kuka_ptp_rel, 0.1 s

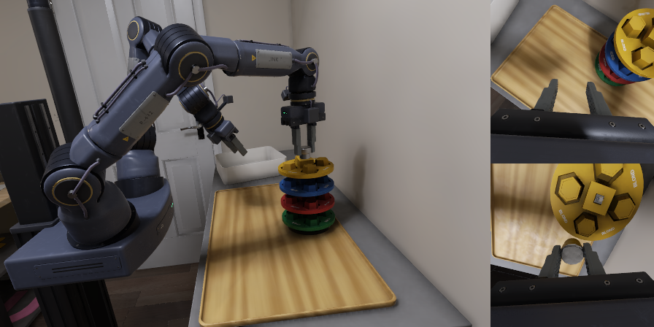R joints -14 54 17 54 -31 84 -81, 590 -43 1084, -1 0 -100, 92 38 -1, 34. L joints -41 20 -6 125 -66 52 -69, 411 125 1061, 50 29 -82, 50 -86 0, 44. Torso joints 578. Base. Camera 406 -795 1289, 2 96 -29, 99 -6 -10

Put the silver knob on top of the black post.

R: PTP_REL {A1 -0.89, A2 1.18, A3 0.55, A4 -1.47, A5 -0.70, A6 0.66, A7 -3.15}
R: GRIP(24.5)
